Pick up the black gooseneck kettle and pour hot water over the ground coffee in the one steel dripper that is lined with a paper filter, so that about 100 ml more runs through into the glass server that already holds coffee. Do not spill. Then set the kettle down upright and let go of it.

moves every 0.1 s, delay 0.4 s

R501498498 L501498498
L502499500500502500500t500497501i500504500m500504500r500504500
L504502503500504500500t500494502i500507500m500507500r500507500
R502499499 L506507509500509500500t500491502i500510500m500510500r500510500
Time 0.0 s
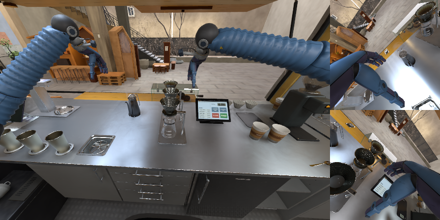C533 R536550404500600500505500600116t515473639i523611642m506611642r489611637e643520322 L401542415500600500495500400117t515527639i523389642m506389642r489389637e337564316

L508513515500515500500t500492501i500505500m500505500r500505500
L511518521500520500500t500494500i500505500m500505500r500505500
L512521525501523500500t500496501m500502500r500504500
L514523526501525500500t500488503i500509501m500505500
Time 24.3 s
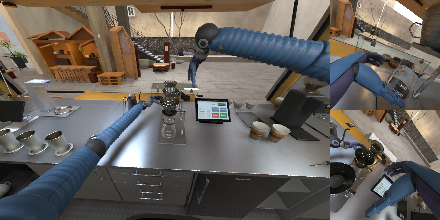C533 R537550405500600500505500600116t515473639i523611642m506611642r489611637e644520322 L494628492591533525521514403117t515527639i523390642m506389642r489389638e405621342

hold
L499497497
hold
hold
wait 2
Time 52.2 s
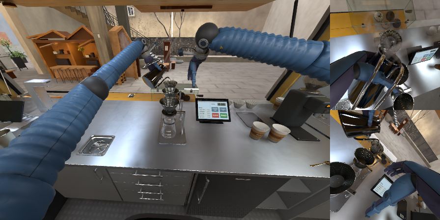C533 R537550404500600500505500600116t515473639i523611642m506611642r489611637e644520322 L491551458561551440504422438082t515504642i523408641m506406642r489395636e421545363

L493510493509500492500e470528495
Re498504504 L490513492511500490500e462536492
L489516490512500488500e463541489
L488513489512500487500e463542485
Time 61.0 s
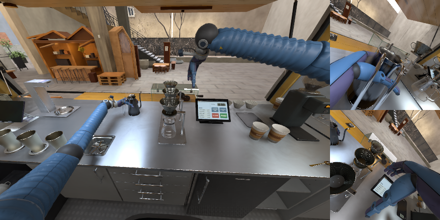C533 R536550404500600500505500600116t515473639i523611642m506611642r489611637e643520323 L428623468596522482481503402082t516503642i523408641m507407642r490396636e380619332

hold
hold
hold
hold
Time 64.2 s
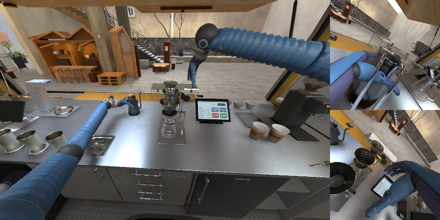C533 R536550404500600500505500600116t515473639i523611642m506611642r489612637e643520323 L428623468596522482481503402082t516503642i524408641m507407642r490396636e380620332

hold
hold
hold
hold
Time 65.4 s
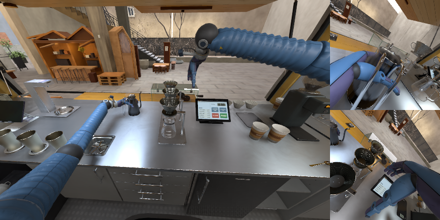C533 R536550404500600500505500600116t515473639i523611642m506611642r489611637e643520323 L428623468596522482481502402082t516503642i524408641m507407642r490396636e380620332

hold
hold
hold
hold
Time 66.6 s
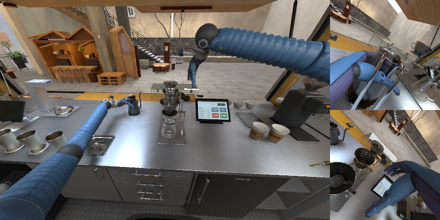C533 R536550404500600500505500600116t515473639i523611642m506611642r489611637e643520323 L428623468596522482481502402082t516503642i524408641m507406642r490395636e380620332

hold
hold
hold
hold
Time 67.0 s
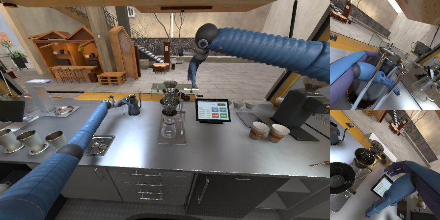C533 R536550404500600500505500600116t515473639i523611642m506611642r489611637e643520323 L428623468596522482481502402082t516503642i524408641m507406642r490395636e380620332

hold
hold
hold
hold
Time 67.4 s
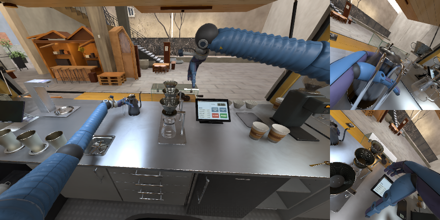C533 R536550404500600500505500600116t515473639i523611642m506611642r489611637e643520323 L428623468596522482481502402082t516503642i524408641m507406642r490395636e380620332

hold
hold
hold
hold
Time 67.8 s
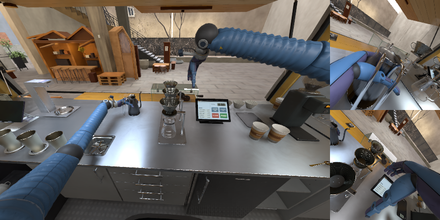C533 R536550404500600500505500600116t515473639i523611642m506611642r489611637e643520323 L428623468596522482481502402082t516503642i524408641m507406642r490395636e380620332

hold
hold
hold
hold
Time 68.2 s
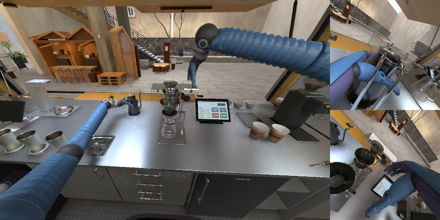C533 R536550404500600500505500600116t515473639i523611642m506611642r489611637e643520323 L428623468596522482481502402082t516503642i524408641m507406642r490395636e380620332

hold
hold
hold
hold
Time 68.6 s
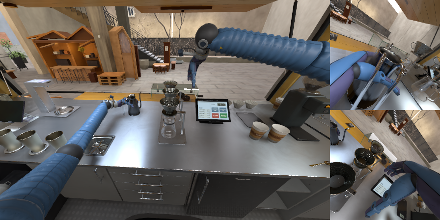C533 R536550404500600500505500600116t515473639i523611642m506611642r489611637e643520323 L428623468596522482481502402082t516503642i524408641m507406642r490395636e380620332

hold
hold
hold
hold
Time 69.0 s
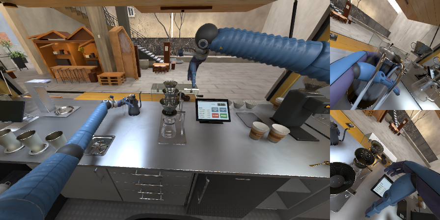C533 R536550404500600500505500600116t515473639i523611642m506611642r489611637e643520323 L428623468596522482481502402082t516503642i524408641m507406642r490395636e380620332

hold
hold
hold
hold
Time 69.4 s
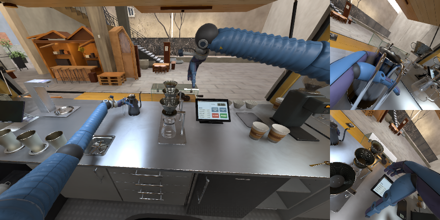C533 R536550404500600500505500600116t515473639i523611642m506611642r489611637e643520323 L428623468596522482481502402082t516503642i524408641m507406642r490395636e380620332

hold
hold
hold
hold
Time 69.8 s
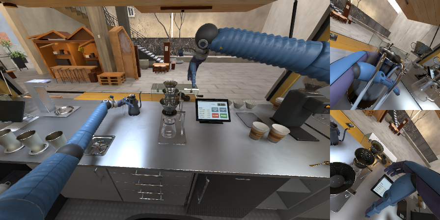C533 R536550404500600500505500600116t515473639i523611642m506611642r489611637e643520323 L428623468596522482481502402082t516503642i524408641m507406642r490395636e380620332

hold
hold
hold
hold
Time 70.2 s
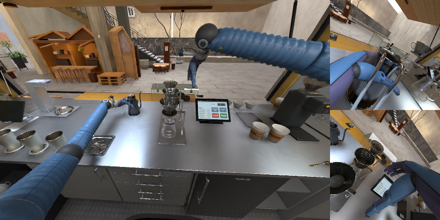C533 R536550404500600500505500600116t515473639i523611642m506611642r489611637e643520323 L428623468596522482481502402082t516503642i524408641m507406642r490395636e380620332

hold
hold
hold
hold
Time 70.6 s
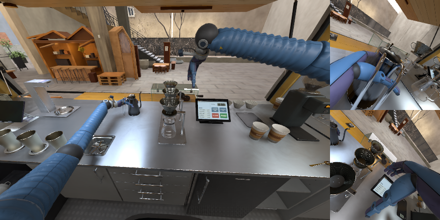C533 R536550404500600500505500600116t515473639i523611642m506611642r489611637e643520323 L428623468596522482481502402082t516503642i524408641m507406642r490395636e380620332

hold
hold
hold
hold
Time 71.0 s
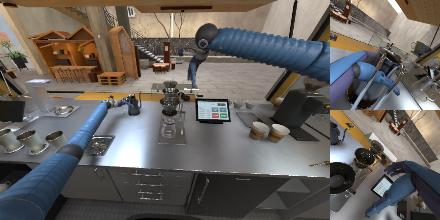C533 R536550404500600500505500600116t515473639i523611642m506611642r489611637e643520323 L428623468596522482481502402082t516503642i524408641m507406642r490395636e380620332

hold
hold
hold
hold
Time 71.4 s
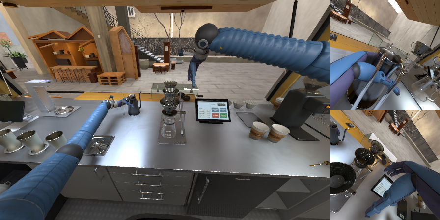C533 R536550404500600500505500600116t515473639i523611642m506611642r489612637e643520323 L428623468596522482481502402082t516503642i524408641m507406642r490395636e380620332

hold
hold
hold
hold
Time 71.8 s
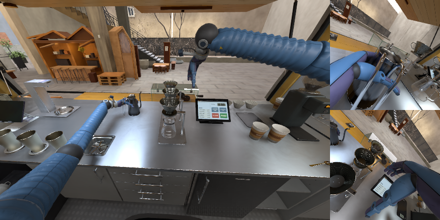C533 R536550404500600500505500600116t515473639i523611642m506611642r489611637e643520323 L428623468596522482481502402082t516503642i524408641m507406642r490395636e380620332

hold
hold
hold
hold
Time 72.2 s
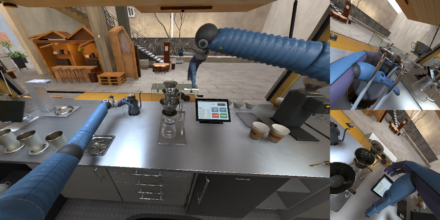C533 R536550404500600500505500600116t515473639i523611642m506611642r489611637e643520323 L428623468596522482481502402082t516503642i524408641m507406642r490395636e380620332

hold
hold
hold
hold
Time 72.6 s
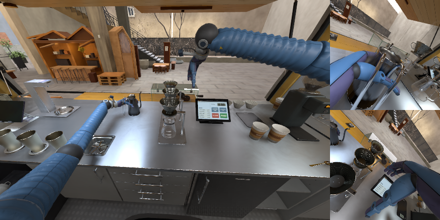C533 R536550404500600500505500600116t515473639i523611642m506611642r489611637e643520323 L428623468596522482481502402082t516503642i524408641m507406642r490395636e380620332

hold
hold
hold
hold
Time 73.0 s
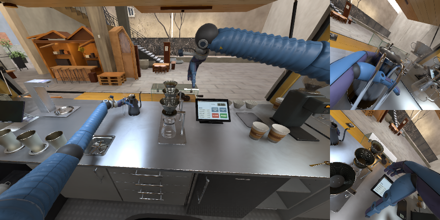C533 R536550404500600500505500600116t515473639i523611642m506611642r489611637e643520323 L428623468596522482481502402082t516503642i524408641m507406642r490395636e380620332

hold
hold
hold
hold
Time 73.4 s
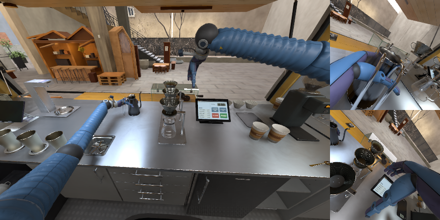C533 R536550404500600500505500600116t515473639i523611642m506611642r489611637e643520323 L428623468596522482481502402082t516503642i524408641m507406642r490395636e380620332

hold
hold
hold
hold
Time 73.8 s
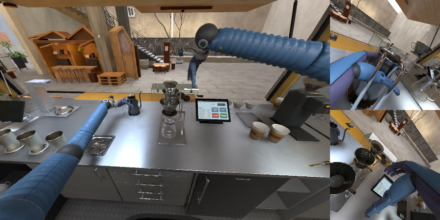C533 R536550404500600500505500600116t515473639i523611642m506611642r489611637e643520323 L428623468596522482481502402082t516503642i524408641m507406642r490395636e380620332

hold
hold
hold
hold
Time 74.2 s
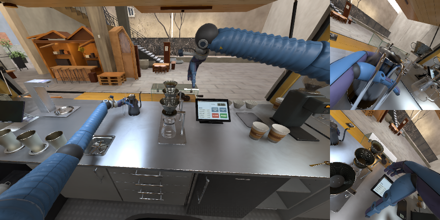C533 R536550404500600500505500600116t515473639i523611642m506611642r489611637e643520323 L428623468596522482481502402082t516503642i524408641m507406642r490395636e380620332

hold
hold
hold
hold
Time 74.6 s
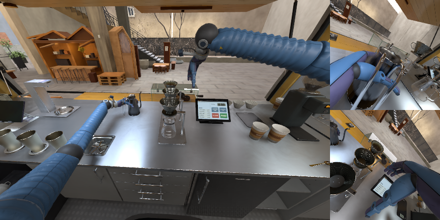C533 R536550404500600500505500600116t515473639i523611642m506611642r489611637e643520323 L428623468596522482481502402082t516503642i524408641m507406642r490395636e380620332

hold
hold
hold
hold
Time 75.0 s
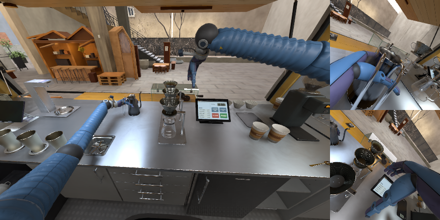C533 R536550404500600500505500600116t515473639i523611642m506611642r489611637e643520323 L428623468596522482481502402082t516503642i524408641m507406642r490395636e380620332

hold
hold
hold
hold
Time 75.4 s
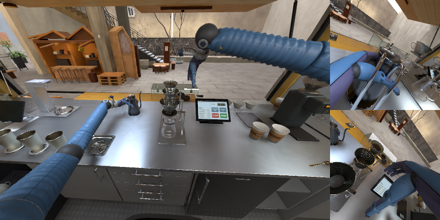C533 R536550404500600500505500600116t515473639i523611642m506611642r489611637e643520323 L428623468596522482481502402082t516503642i524408641m507406642r490395636e380620332

hold
hold
hold
hold
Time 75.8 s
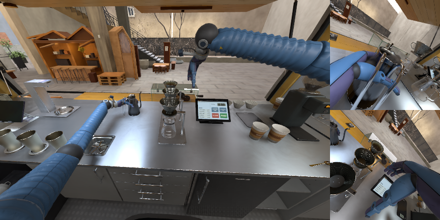C533 R536550404500600500505500600116t515473639i523611642m506611642r489611637e643520323 L428623468596522482481502402082t516503642i524408641m507406642r490395636e380620332

hold
hold
hold
hold
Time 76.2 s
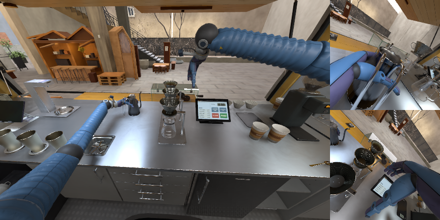C533 R536550404500600500505500600116t515473639i523611642m506611642r489612637e643520323 L428623468596522482481502402082t516503642i524408641m507406642r490395636e380620332

hold
hold
hold
hold
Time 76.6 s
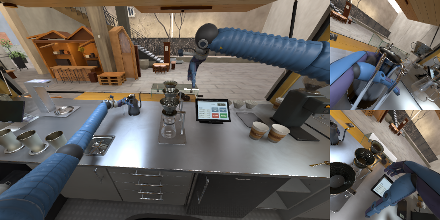C533 R536550404500600500505500600116t515473639i523611642m506611642r489611637e643520323 L428623468596522482481502402082t516503642i524408641m507406642r490395636e380620332

hold
L500497499500500501500
hold
Lt497466502i500528499m499517496
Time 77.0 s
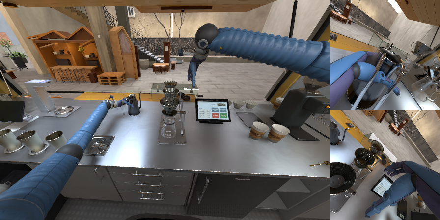C533 R536550404500600500505500600116t515473639i523611642m506611642r489611637e643520323 L428623468596522482481502402082t516503642i524408641m507406642r490395636e380620332

hold
hold
L501496498500500501500
Lt500467502r499506500
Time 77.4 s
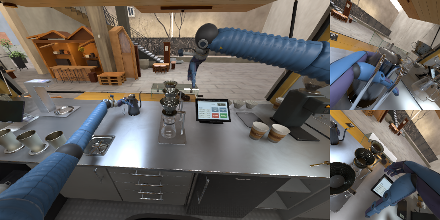C533 R536550404500600500505500600116t515473639i523611642m506611642r489611637e643520322 L428623468596522482481501402081t513503642i524408641m507406642r490395636e379619332

hold
Lt503467502
Lm499517496r499507501
Lt501487498i498517498m499514496r499509500
